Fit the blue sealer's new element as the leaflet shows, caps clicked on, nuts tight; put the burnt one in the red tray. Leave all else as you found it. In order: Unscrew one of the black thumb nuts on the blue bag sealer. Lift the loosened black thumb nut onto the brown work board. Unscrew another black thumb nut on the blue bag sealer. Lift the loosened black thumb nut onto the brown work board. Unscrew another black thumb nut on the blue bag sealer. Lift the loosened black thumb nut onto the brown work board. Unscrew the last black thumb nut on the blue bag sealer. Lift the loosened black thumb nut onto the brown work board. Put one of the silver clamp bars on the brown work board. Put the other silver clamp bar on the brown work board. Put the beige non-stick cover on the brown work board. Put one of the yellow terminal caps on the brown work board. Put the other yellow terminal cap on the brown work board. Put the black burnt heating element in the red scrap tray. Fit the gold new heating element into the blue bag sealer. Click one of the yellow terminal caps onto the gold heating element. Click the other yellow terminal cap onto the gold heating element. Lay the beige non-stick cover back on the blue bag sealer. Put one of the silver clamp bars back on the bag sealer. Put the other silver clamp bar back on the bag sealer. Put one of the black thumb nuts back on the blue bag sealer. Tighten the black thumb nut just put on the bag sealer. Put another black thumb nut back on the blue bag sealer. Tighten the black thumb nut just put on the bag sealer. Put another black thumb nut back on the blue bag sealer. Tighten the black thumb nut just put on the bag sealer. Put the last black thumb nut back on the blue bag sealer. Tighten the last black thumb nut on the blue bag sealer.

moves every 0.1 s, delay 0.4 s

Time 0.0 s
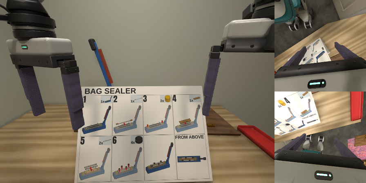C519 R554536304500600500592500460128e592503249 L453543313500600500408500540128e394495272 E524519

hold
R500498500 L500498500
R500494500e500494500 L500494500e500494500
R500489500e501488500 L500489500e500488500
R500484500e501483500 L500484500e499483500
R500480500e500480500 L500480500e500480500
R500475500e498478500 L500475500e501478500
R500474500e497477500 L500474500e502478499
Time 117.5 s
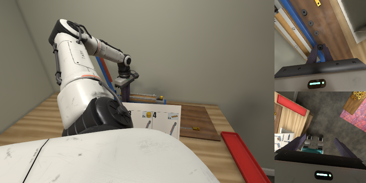C532 R594532227500600500519500402128e570498165 L482622406500600500439500420025e448518349 E580532

L500518500500528500500
L500512500501515500500
L500509500501505500515
L500505500
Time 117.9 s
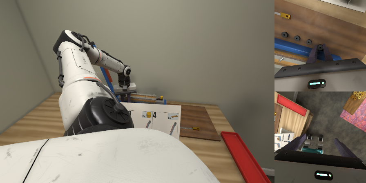C532 R594532227500600500519500402128e570498165 L482635404500600500402500480025e448525351 E580532

hold
L500501500
hold
hold
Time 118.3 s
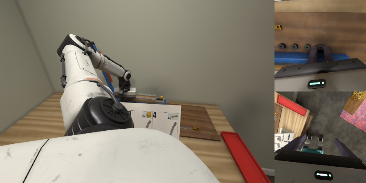C532 R594532227500600500519500402128e570498165 L482640404500600500400500499026e449528353 E580532

hold
L500489500500497500500
L500477500500493500500
L500464500500481500500
L502454501500469500490
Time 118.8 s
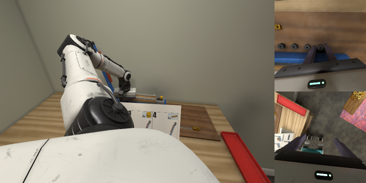C532 R594532227500600500519500402128e570498165 L482640405500600500400500499040e449528353 E580532

L509450508499462500500
L519453514499459500500
L531466523500458500500
L540479531500458500500
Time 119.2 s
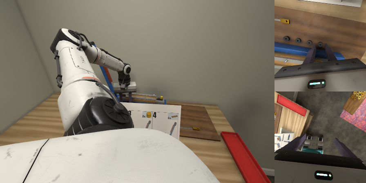C532 R594532227500600500519500402128e570498165 L482628405500600501402500478040e447524350 E580532

L543489533500460500500
L540496530500464500500
L527506521500472499500
L514512512501481499500
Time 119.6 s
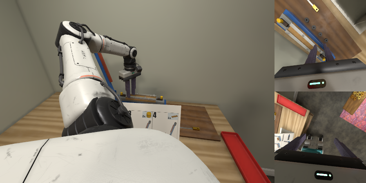C532 R594532227500600500519500402128e570498165 L492610413500600500434500425030e451519351 E580532

L506508506501491500500
L502503502
L501501500501500500500
hold
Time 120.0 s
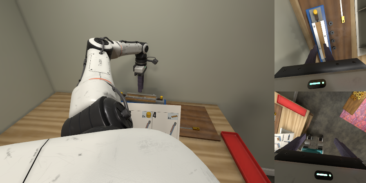C532 R594532227500600500519500402128e570498165 L506609423500600499477499403030e466531360 E580532

hold
hold
L500509500
L500517500
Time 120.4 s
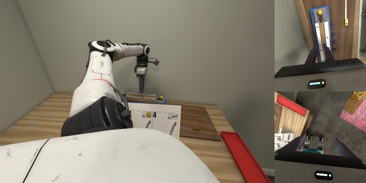C532 R594532227500600500519500402128e570498165 L507611424500600500482500402030e468533361 E580532

L501519500500499500500
L500517501
L500510500
L500503500
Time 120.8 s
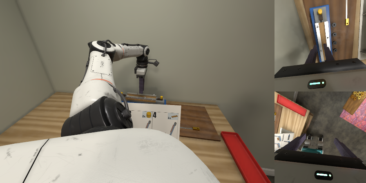C532 R594532227500600500519500402128e570498165 L507613424500600500482500402030e468534361 E580532

hold
L500500500500500500470
L500500500
hold
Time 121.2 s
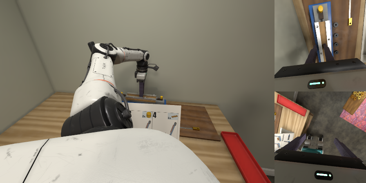C532 R594532227500600500519500402128e570498165 L507619424500600500483500401030e469536362 E580532

hold
hold
hold
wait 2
L500491500
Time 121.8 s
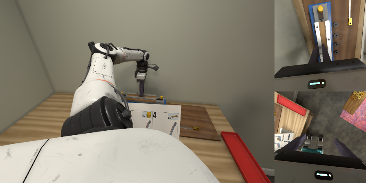C532 R594532227500600500519500402128e570498165 L507619424500600500483500401014e469536361 E580532

L500482500
L499477499
L499478495
L497487481
L494501465
L490513454
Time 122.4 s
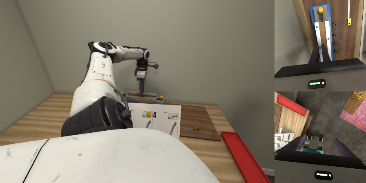C532 R594532227500600500519500402128e570498165 L507615424500600500483500401014e468535361 E580532

L489521450
L490529453
L492534458
L495538468
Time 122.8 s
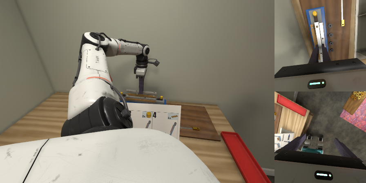C532 R594532227500600500519500402128e570498165 L506610416499600501483501401014e461525357 E580532

L496539479
L498535489499501500500
L499528496
L500519499
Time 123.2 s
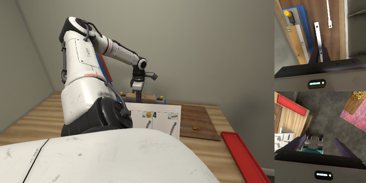C532 R594532227500600500519500402128e570498165 L501622396500600501483501401014e454516352 E580532

L500511499500500500516
L499505500
hold
hold
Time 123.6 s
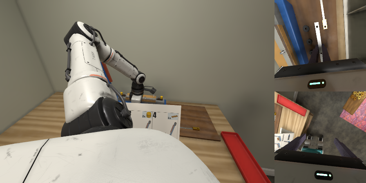C532 R594532227500600500519500402128e570498165 L500639389500600499482499402014e457521355 E580532

hold
hold
hold
hold
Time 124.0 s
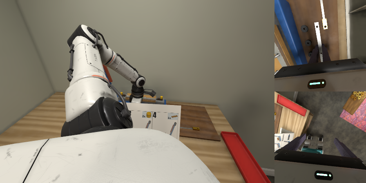C532 R594532227500600500519500402128e570498165 L500641390500600500482500402022e458522355 E580532

L501490501
L501478503
L502467512
L504461522
L506460531
L508461537
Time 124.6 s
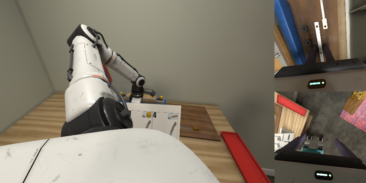C532 R594532227500600500519500402128e570498165 L500639390500600500482500402030e457521355 E580532

L508464537
L507469533
L504483524
L502498515501500500500
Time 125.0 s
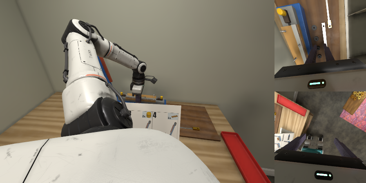C532 R594532227500600500519500402128e570498165 L502621401500600500482500402030e456519354 E580532

L502503507
hold
hold
hold
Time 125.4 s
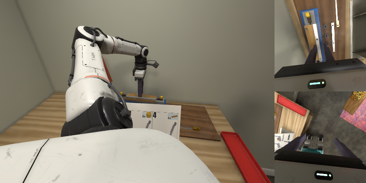C532 R594532227500600500519500402128e570498165 L505610413500600499482499402030e460523356 E580532

hold
L500509500
L500517500
L500519500
